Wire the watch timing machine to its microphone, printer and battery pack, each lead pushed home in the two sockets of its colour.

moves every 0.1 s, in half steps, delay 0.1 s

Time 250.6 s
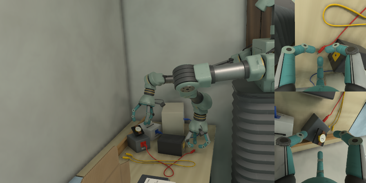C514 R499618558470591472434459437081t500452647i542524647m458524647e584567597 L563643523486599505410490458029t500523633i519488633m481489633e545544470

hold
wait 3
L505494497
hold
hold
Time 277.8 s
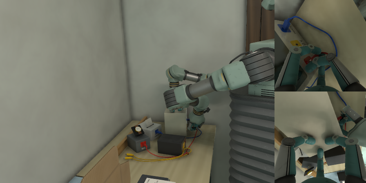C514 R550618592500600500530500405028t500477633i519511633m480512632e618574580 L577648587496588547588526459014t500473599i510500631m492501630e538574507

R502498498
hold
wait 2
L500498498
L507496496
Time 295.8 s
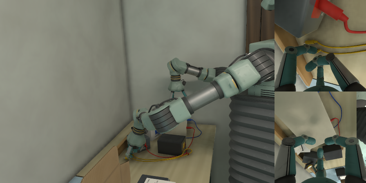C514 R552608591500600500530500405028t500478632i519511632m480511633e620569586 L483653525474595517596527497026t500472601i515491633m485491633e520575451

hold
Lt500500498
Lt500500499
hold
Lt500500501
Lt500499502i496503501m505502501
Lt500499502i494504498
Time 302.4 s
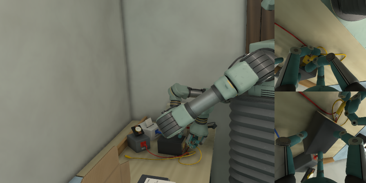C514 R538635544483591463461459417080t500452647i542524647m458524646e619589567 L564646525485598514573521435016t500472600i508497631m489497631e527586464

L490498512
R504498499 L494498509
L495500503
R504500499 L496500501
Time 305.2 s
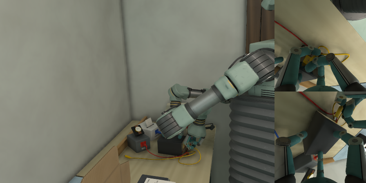C514 R538636544483591463461459417080t500452647i542524647m459524647e619589567 L561648526484598514573521435015t500472600i507497631m489498631e527587463

hold
hold
hold
hold
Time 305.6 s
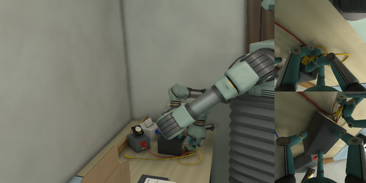C514 R538636544483591463461459417080t500452647i542524647m459524646e619589567 L561649526485598514573521435015t500472600i507497631m489498631e527587463

Rm498500500
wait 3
L503496505500496500500
Rm498500501 L504496507498492500500
hold
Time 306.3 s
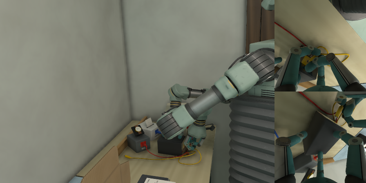C514 R538636544483591463461459417080t500452647i542524647m458524646e619589567 L562649526485598514574521436015t500472600i507497631m489498631e527587463

L501496504
Rm497500500 L498498502500498500500
L496498501
hold
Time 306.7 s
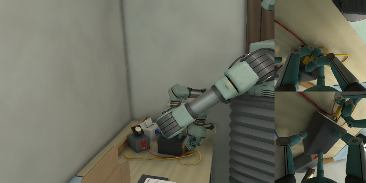C514 R538636544483591463461459417080t500452647i542524647m458524647e619589567 L561649527484598513576520438015t500472600i507497631m489498631e528587465

L498500500
L498500500
L498498502
L498496502
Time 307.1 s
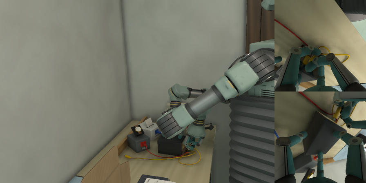C514 R538636544483591463461459417081t500452647i542524647m458524647e619589567 L561649527484598513576520438015t500472600i507497631m489498631e528587464

L498494502
Rm499500500 L498492502
L497490503
L495486503
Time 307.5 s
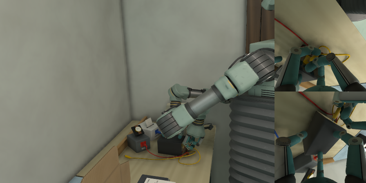C514 R538636544483591463461459417081t500452647i542524647m457524647e619589567 L560649527485598513576520438015t500472600i507497631m489498630e527587464

L495486503
Ri501500500
Rm500499501
Rm501499501 L498494502
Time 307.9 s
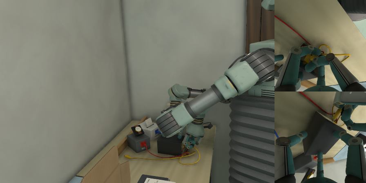C514 R538636544483591463461459417081t500452647i541524647m456524647e619589567 L560647527485598513576520438015t500472600i508498631m490499630e527586464

hold
Rm502500500
hold
Rm503499500
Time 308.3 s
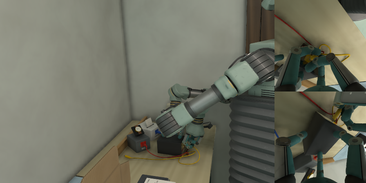C514 R538636544483591463461459417082t500452647i542524647m456524647e619589567 L560647527485598513576520438015t500472600i508498631m490499630e527585464

hold
Rm504499499
hold
Rm504499499
hold
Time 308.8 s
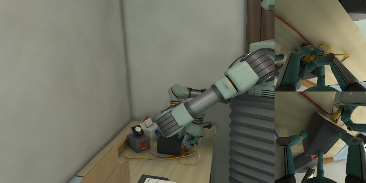C514 R538636544483591463461459417080t500452647i541524646m459524646e619589567 L559647527485598513576520438015t500472600i508498631m490499630e527585464

Rm502499500
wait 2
R505508503m501499501 L495496505
R509518504 L488496509500500502500
R515526503 L480498512508500510500
R522532499m500498501 L474498514516500519500
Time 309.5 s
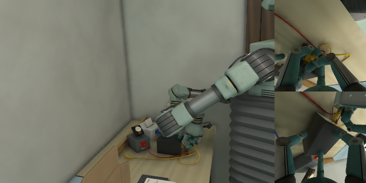C514 R538636544482591463461458418080t500452647i541526646m459526646e619589567 L559647528484598513576520438015t500472600i508498630m490500630e526585464

R524530497i502497501 L472500514519500524500
R523530495 L468498515519500523500t500501498m504495500
R523528493i506496502m506493500 L464498516514498517500m502493501
R521526493i510495503m509491500 L463498516i494496499m501492503
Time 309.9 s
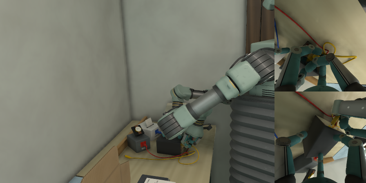C514 R541637544480590462461457418084t500452647i533530645m451530647e621592568 L556647530474594522573534440015t500472599i509501629m491505627e528587462

R519526494i513494503m513490500 L466498513i495497499m503492501
Ri517493503m515489500 L474496512
Ri520493503m517488499
Ri523493503m519488499 L479496508
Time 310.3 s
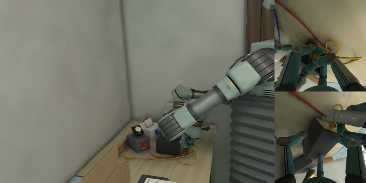C514 R541637544480590461461456419083t500452647i529530645m449529647e623593568 L554647531472593524572537441016t500473598i509504628m491508626e528588461

R514526497i525492503m521487499
Ri526492502m521487498
Ri526492502m521486498
Ri527492501m520486498
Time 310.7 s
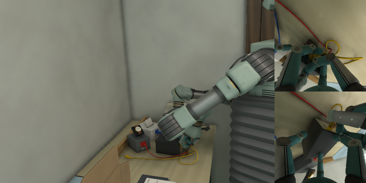C514 R541637544480590461461456419081t500452647i534529646m454527646e623593568 L553647531472593524572537441016t500473599i509504628m491508626e528588461

R514526497i526491501m520486498 L487496507
R510524498i526491500 L493496504
R506520499i525490500 L497496503500500502500
R502516500i525489499m517487497 L500496500
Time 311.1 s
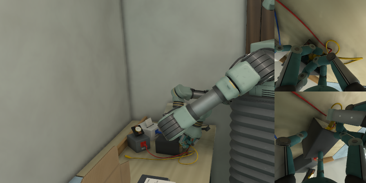C514 R541636544480590461461456419081t500452647i542526648m459525646e622592568 L553647531471593524572537441014t500474601i508502628m490506626e528588461

R502512500 L498494500
R504512499i518493497m514488498 L498494500t500498498m503495501
R506512501i515492497m511489498 Lt500498499
Ri512494497m509490499 Lm504496500
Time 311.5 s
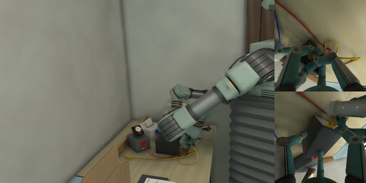C514 R539636544480590462461457419081t500452647i552519648m464522646e621591568 L554647530471593524572538441013t500474601i508499630m490503628e528588462

Ri509496497m507491499 Li495499498m504496499
Ri506498498m506491500 Lt500499496i495498498
Ri504499499m505492500
Ri503500499m504493500
R510512500i501501500m503493500 Lt500511515i500496503m500495505
R510500500i500502500m502493500 L497494503t500548534i509491503m492489505
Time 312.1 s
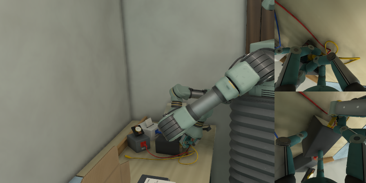C514 R539636544481591462461458418081t500452647i553516646m464522646e620591568 L554647530471593524572538441013t500474600i508498630m490502628e528588461

R510486500i497503501m502494501 L500494500t500562533i514487503m486485506
R507470505i492504501m502494501 L502492500t500542519i515486502m485483505
R502456512i491505501m503495500 L509492496t500529508i507494500m489485502
R494446522i492505500m498503500 L514476489t500522507i501500500m491483502
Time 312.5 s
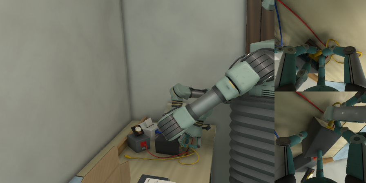C514 R540635544482591463461459417079t500452647i550519646m463518647e620590568 L553646531470592524572539442022t500516628i519488633m482496632e528588462

R492442530m495507500 L517456484t500523508i498503500m492482502
R491444537 L510432481t500498501m496488501
R492450539i499501500m496505500 L508426480t500488498m498493501
R494462532 L509440484t500486497m503504500
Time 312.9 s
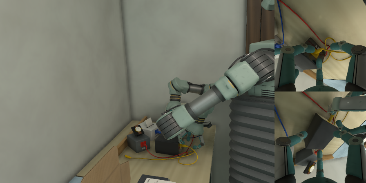C514 R539626548483591463461459417079t500452647i543524646m460522647e618585572 L555641529471592524572538442046t500537635i520488633m475480633e527586462

R499472523 L508460490m505509499
R503484514 Lm506510499
L505490497
hold
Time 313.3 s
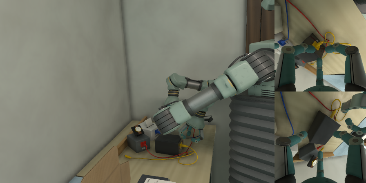C514 R537622552483591463461459417081t500452647i542524646m458524647e617581574 L556633527471593524572538442032t500523633i520488633m478486633e524582463

hold
hold
hold
R503474503500496502500t500508495i493496496m507496495 L482486500
R506450509502492502500t500512491i490494492m510494491 L455476499498498498500
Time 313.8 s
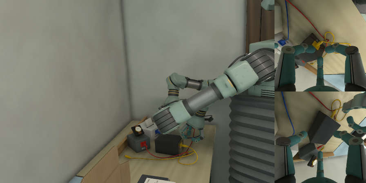C514 R538621553483591463461459417080t500452647i542524646m458524647e617581574 L556633527471593524572538441029t500523632i520488633m481489633e524582463

R507424525505484505500t500512491i490494491m510494490e488458519 L414478498497498497500
R511416543509476506500t500514490i489494489m511494489 L381490497494496493500
R517424572512466508500i490494493m510494493 L356502496494496491500
R525442597516458507500i490495496m510495496 L342504497494494489500
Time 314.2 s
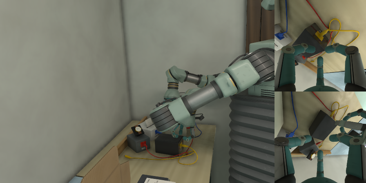C514 R538611557484592465470461413048t500469635i528516635m472516635e616576577 L542631526473594521573535442029t500523632i520488633m481489633e521576456

R529464617518450508500i493496499m506497499 L338504498494494489500
R531480626518446508500t500502500m504498500 L336504498491494488500
R531490628516446509500t500503500 L336504496491494488500
R531492626516446507500t500497501i499499499m501499499 L336504496491494488500
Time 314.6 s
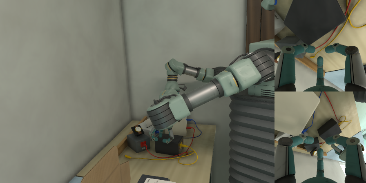C514 R542605576489595470496469405033t500473633i520512633m479512633e617568583 L516633526479596516578527443029t500523632i520489633m481489633e519570447

R531492618513452505500t500503498i492495496m508495496 L340508495492496490500
R531492608513458503500t500503500i499500500m501499500 L348512495492496491500
R537498586511468502500t500507497i495497497m505497497 L366524496492496493500
R540506565509476502500t500502501i503502502m497502502 L387536495495496495500
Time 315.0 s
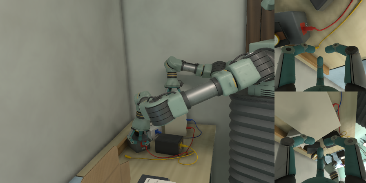C514 R546605595493596474522476405025t500476632i516510631m483510631e616560586 L490635525485598511581518444029t500523632i520489633m481489633e517567450

R537522537504484501500 L422546496
R526530517502492502500 L450548496
R515526503i502501501m498501501 L477536497
L491520496
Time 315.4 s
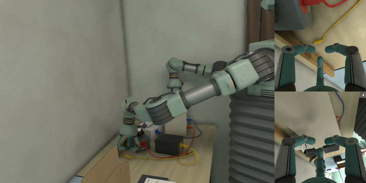C514 R550609602495597476531478407027t500478633i519511633m481511632e618560588 L477642524487599509582515445029t500523632i520489633m481489633e518570457

hold
hold
hold
hold
hold
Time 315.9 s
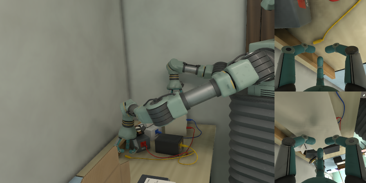C514 R551610602495597476531479407028t500477633i519511633m481511633e619561588 L476644524487599509582516445029t500523632i520489633m481489633e519571459

hold
R507496494
hold
hold
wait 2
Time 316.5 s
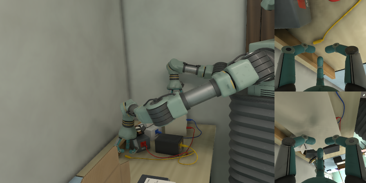C514 R551610601495597476531479407028t500477633i519511633m481511633e619562589 L476644524487599509582516445029t500523632i520489633m481489633e519571459

Lt500484504
Lt500481501
Lt500476492
Lt500473482
Lt500475480
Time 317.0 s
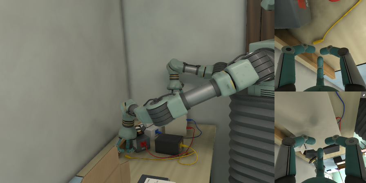C514 R551610601495597476531479407028t500477633i519511633m481511633e619562589 L476644524487599509582516445017t500504633i520489633m481489633e519571459

Lt500478478
Lt500485482
Lt500491488
hold
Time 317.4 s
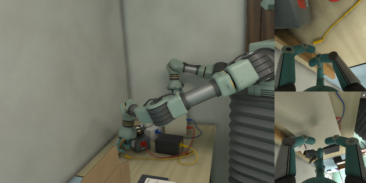C514 R551610601495597476531479407028t500477633i519511633m481511633e619562589 L476644524487599509582516445030t500476607i520489633m481489633e519571459

hold
L507514503500522498500t500500498
L511534502500540498500t500500499
L513548503498542498500
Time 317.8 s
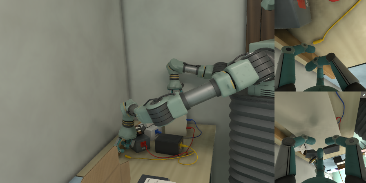C514 R551610601495597476531479407028t500477633i519511633m481511633e619562589 L476644524487599509582516445033t500472602i520489633m481489633e519571459

L511548502500528500500t500500502
L513534505
L515518505t500500501
L518504508500502502500
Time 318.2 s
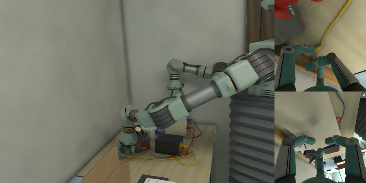C514 R551610601495597476531479407028t500477633i519511633m481511633e619562589 L477652525490599511569515429033t500472602i520489633m481489633e521575461

L520498508
L518496506
L516496507
hold
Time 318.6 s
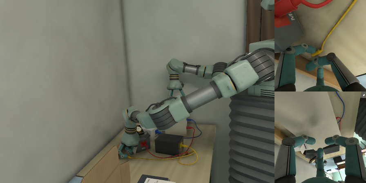C514 R551610601495597476531479407028t500477633i519511633m481511633e619562588 L479653526489599511569516429033t500472602i519488633m481489633e521576460

L511498504
L507498496i501500500
L505496487
L505496485
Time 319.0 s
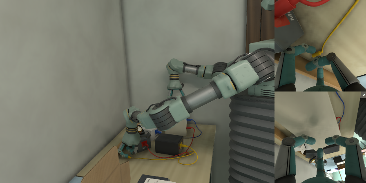C514 R551610601495597476531479407028t500477633i519511633m481511633e619562589 L480653527489599512569516429032t500472602i519489633m481489633e521576460

hold
hold
L503496497
hold
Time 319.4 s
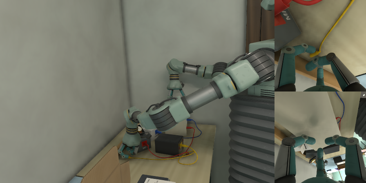C514 R551610601495597476531479407028t500477633i519511633m481511633e619562589 L481653525489599511568516429033t500472602i519489633m481489633e521576458

hold
L504502499
L504510499
L504514499
L502512500
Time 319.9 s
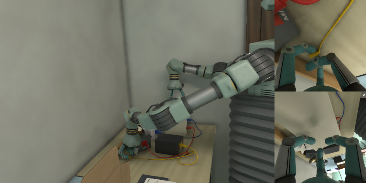C514 R551610601495597476531479407028t500477633i519511633m481511633e619562589 L481654524489599511568515429033t500472602i519489633m481489633e521576458

hold
hold
hold
L504496499
hold
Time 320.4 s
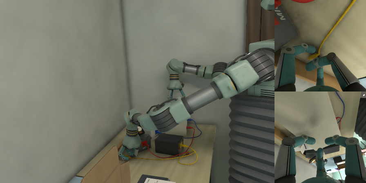C514 R551610601495597476531479407028t500477633i519511633m481511633e619562588 L481656525489599511568515429033t500472602i519489633m481489633e522577459

hold
Li496503502m504503502
Li495503500m505503500
Li494503499m506503499
Li493504497m507504497
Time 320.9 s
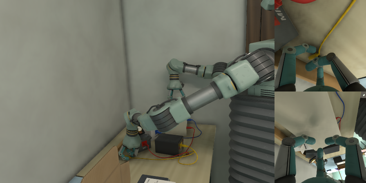C514 R551610601495597476531479407028t500477633i519511633m481511633e619562588 L481656525489599511568516429029t500472602i517490634m483490634e522577459

Li493504497m507504497
Li494504498m506504498
Lt500500498i494504498m506504498
Lt500501498i494503497m506503497
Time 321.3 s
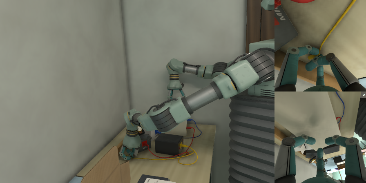C514 R551610601495597476531479407028t500477633i519511633m481511633e619562588 L481656525489599511568515429019t500472603i511494631m489494631e522577459

Lt500501498i493503497m507503497
Li492502495
Li492501495
hold
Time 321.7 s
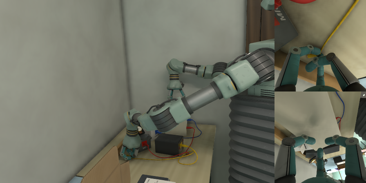C514 R551610601495597476531479407028t500477633i519511633m481511633e619562588 L481656525489599511568515429015t500473600i509497631m491497631e522577459

Lt500499501
hold
L503484497i492500496
L502460491
